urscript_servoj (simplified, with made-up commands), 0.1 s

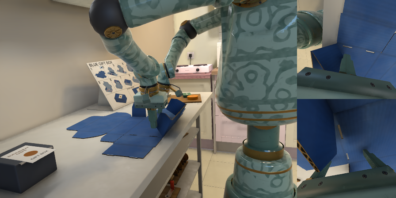R joints 84 26 -125 102 66 -64 113, 436 -128 877, 31 1 -95, -4 100 0, 99. L joints 84 26 -118 107 87 -64 18, 361 76 901, 1 -14 -99, 100 3 1, 0. Torso joints 431. Base. Camera 33 823 1173, 41 -89 -21, -91 -40 -8
right: servoj([1.4666, 0.4536, -2.1773, 1.7797, 1.1480, -1.1115, 1.9648])
right: rq_move(24)
left: servoj([1.4636, 0.4490, -2.0680, 1.8671, 1.5227, -1.1086, 0.3088])
left: rq_move(255)
set_torso([0.431])
set_base([0.000, 0.000, 0.0000])

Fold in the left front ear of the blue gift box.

right: servoj([1.4365, 0.4366, -2.1820, 1.7340, 1.1384, -1.0869, 1.9502])
left: servoj([1.4851, 0.3889, -2.0837, 1.9258, 1.4968, -1.1250, 0.4400])
set_torso([0.430])
set_base([0.000, 0.000, -0.0003])
